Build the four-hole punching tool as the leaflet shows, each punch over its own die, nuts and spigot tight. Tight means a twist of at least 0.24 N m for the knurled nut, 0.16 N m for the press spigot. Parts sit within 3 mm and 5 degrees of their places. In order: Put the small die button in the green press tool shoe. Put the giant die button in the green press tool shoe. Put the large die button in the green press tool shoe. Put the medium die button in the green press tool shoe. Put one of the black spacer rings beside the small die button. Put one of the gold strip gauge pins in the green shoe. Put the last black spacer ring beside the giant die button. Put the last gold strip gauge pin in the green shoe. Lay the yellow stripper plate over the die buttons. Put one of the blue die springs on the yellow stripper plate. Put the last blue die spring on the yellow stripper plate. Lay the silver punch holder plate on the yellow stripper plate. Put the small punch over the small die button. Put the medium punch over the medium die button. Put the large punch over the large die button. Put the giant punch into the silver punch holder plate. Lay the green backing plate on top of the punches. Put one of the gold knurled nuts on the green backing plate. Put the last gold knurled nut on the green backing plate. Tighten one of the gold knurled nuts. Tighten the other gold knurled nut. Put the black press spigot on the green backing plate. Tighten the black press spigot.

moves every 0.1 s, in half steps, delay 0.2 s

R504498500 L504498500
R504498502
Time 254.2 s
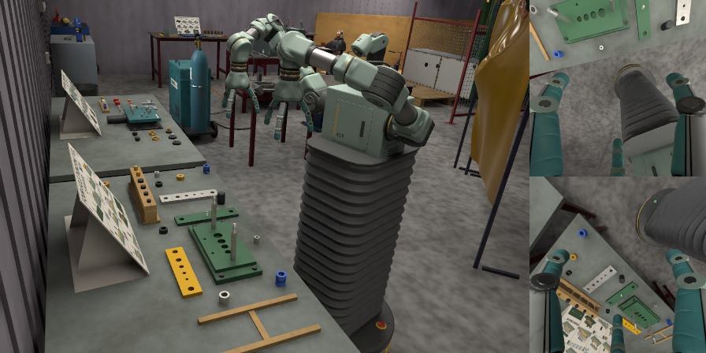C524 R481608642500600500567500426142t500418647i571541647m429541647e511536706 L523595555500600500433500574142t500582647i571459647m429459647e585552524

R503496503
R502496510498502499500
R502496514497504501500
R501498522496506500500
R500498529496506500500
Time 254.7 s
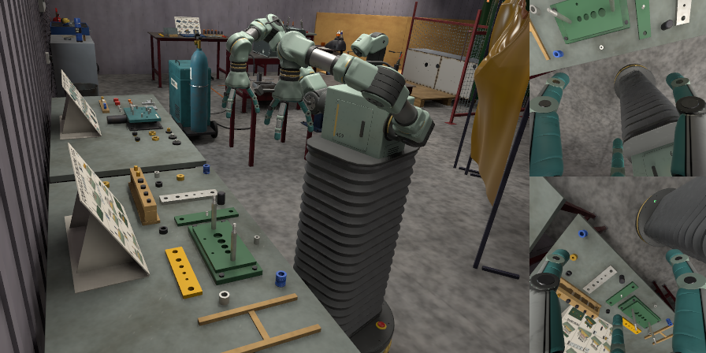C524 R481608644501600499566499425142t500418647i571541647m429541647e511537707 L523595555500600500433500574142t500582647i571459647m429459647e585552524

R500500533494508499500
R501502538495508498500
R502506540493508497500
R503508541491508496500
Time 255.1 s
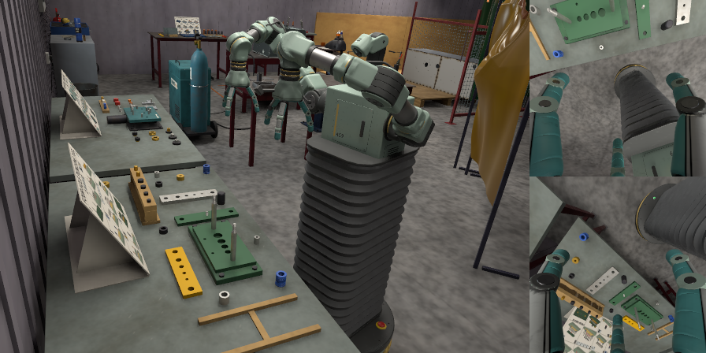C524 R481608649501600495563496422142t500418647i571541647m429541647e513540714 L524595555500600500433500574142t500582647i571459647m429459647e585552524

R505512542489508495500
R508518541487508494500
R511524538488506492500e505558553
R514528533486506492500e499568550
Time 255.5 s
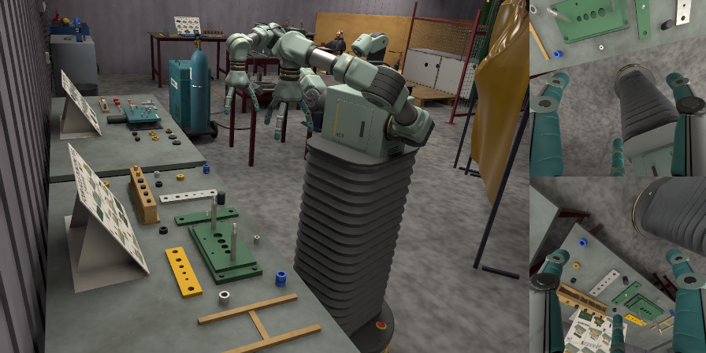C524 R481611656504599488558488420142t500418647i571541647m429541647e515548724 L524595555500600500433500574142t500582647i571459647m429459647e585552524

R514532526486504492500e496574547
R516536518484500491500e494580543
R517540510485496489500e485584533
R521540498485494489500e480588526
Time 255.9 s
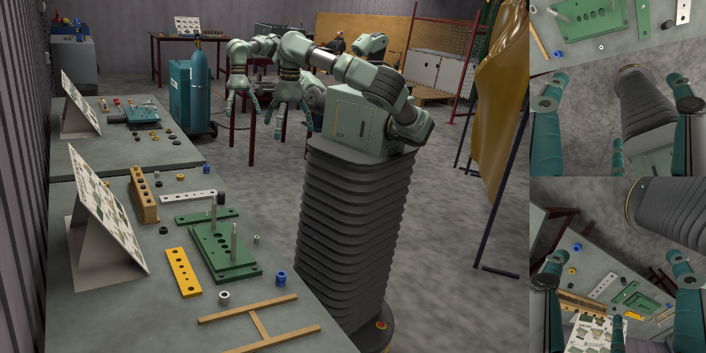C524 R483617661509597479556478420142t500418647i571541647m429541647e516561733 L523595555500600500433500574142t500582647i571459647m429459647e585552524

R523542488485490489500e475588517
R525540478487486490500e468588508
R525538469487484490500e460588495
R527534460488480492500e456584487
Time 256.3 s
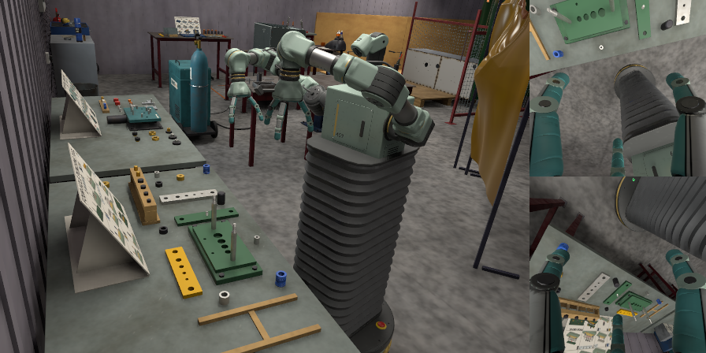C524 R486624660517594470558466426142t500418647i571541647m429541647e513576737 L523595555500600500433500574142t500582647i571459647m429459647e585552524

R526530452489478495500e450580475
R528526447491474496500e444570464
R528520443495472498500e441562456
R529514441496470500500e441548447
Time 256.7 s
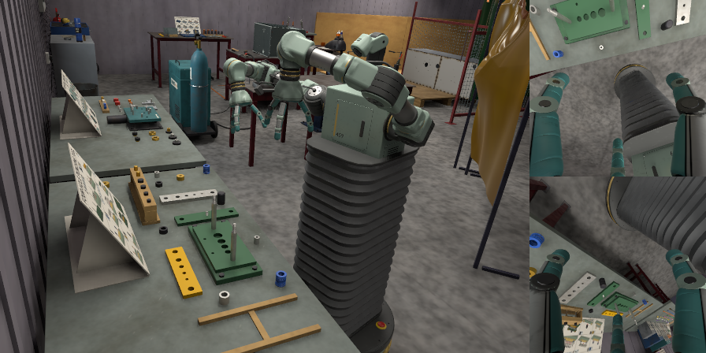C524 R491630652525591466565459436142t500418647i571541647m429541647e505590734 L523595555500600500433500574142t500582647i571459647m429459647e585552524

R529508441498468504500e442536443 Le497500503
R528502443499468506500
R528498443502468510500
R527494444503466512500e444500429 Le497502503
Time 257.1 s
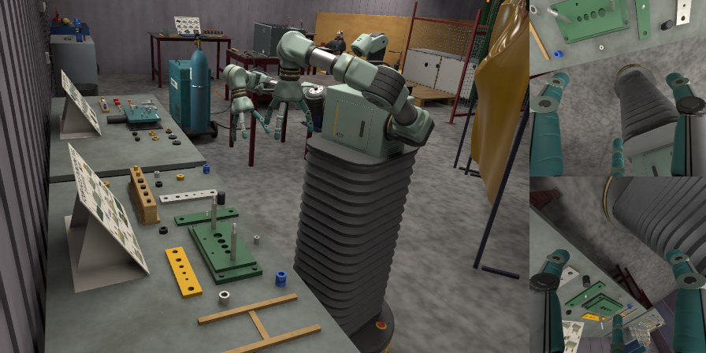C524 R495633642530590470576458450142t500418647i571541647m429541647e495597725 L523595555500600500433500574142t500582647i571459647m429459647e585552524

R524492452505470513500e454486433
R521486459506470516500e461474436
R518484464508474517500e463470435
R516484470509476519500e469464438
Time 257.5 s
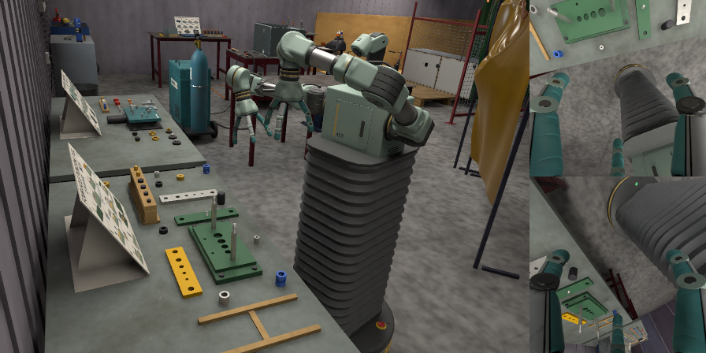C524 R499632633528594478588466465142t500418647i571541647m429541647e486596713 L523595555500600500433500574142t500582647i571459647m429459647e585552524

R513484475511478520500e474456440
R512482479511480520500e479454449
R508482482511482520500e484454449
R506482487510484518500e489456456
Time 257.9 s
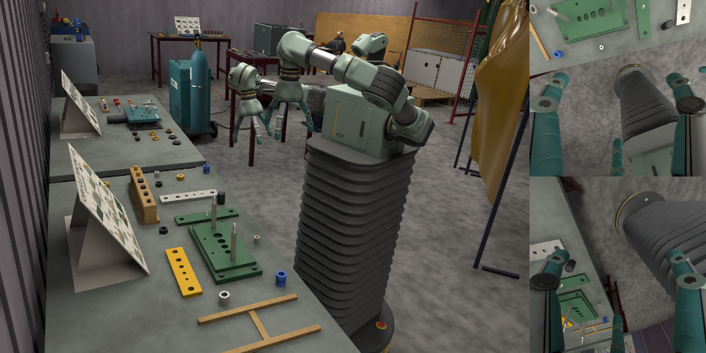C524 R501630628519597488595479477142t500418647i571541647m429541647e481588703 L523595555500600500433500574142t500582647i571459647m429459647e585552524

R504482491510486518500e493456462
R503482493508488517500e496460465
R502484495509490515500e497462472
R502486496508492512500e498470475
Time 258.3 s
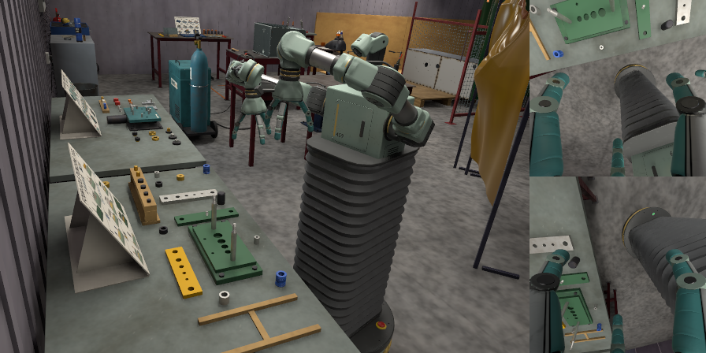C524 R501627626509599495598491485142t500418647i571541647m429541647e480581696 L523595555500600500433500574142t500582647i571459647m429459647e585552524

R502486496506494511500e500472480
R501488498505496509500e500478485
R503492499504498506500
hold
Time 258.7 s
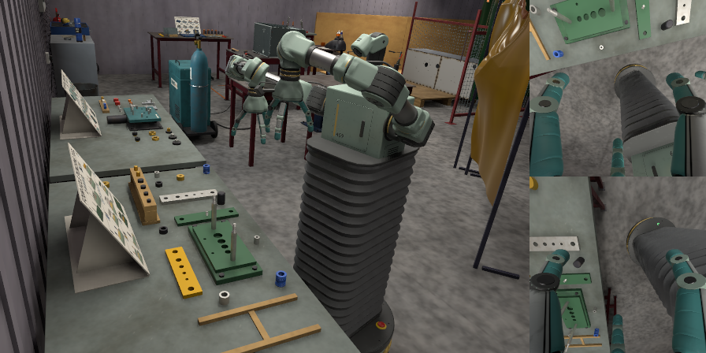C524 R500625626502600499599498489142t500418647i571541647m429541647e480575693 L523595555500600500433500574142t500582647i571459647m429459647e585552524

hold
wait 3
R504494500
R506494501
hold
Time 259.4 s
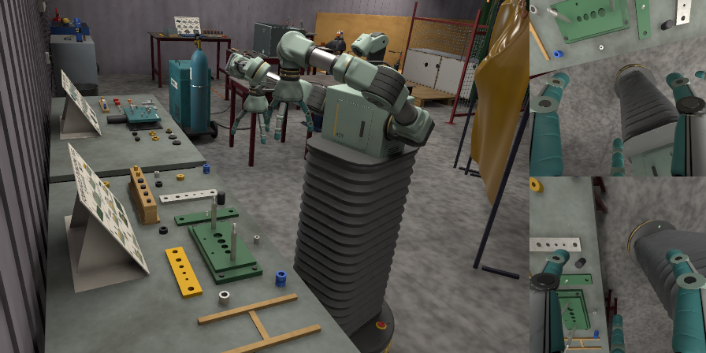C524 R500625626501600500599499489142t500418647i571541647m429541647e480574692 L523595555500600500433500574142t500582647i571459647m429459647e585552524

hold
hold
R505494489t500506500i495497500m505497500 L516502494
R506492476t500512500i490494500m510494500 L533508486
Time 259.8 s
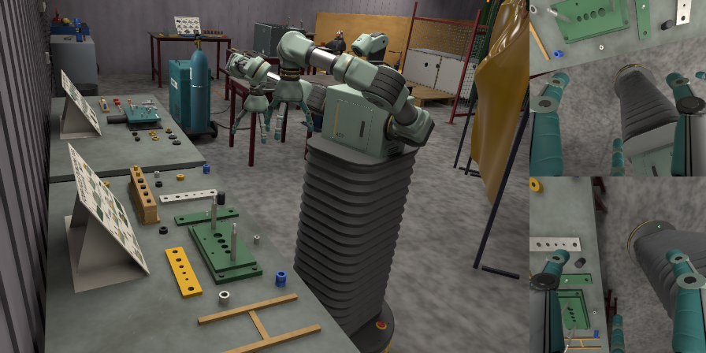C524 R500624626501600500599499489142t500418647i571541647m429541647e480574692 L524595555500600500433500574142t500582647i571459647m429459647e585552524

R508506449499498502500t500511500i490494500m510494500 L561516473
R509524423t500509499i491495499m509495499 L584524459
R513540398497498503500t500506500i491495500m509495500 L603530448
R515548388495498502500t500505500i490495500m510495500 L610534440
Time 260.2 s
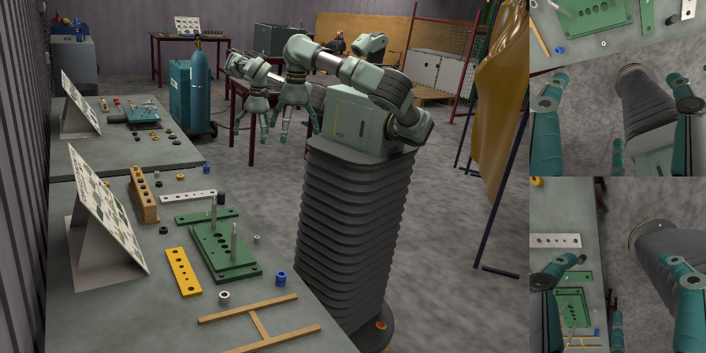C524 R501626619500600500599500490121t500431647i559534647m441534647e478573684 L532598551500600500433500574142t500582647i571459647m429459647e592554517

R517554385492496503500t500506500i490494500m510494500 L615538440
R516556387491494505500t500507500i490494500m510494500 L618540443500500500500
R515556388490492507500t500508500i490494500m510494500 L619542446
R513556389490492507500t500508500i490494500m510494500 L621544447
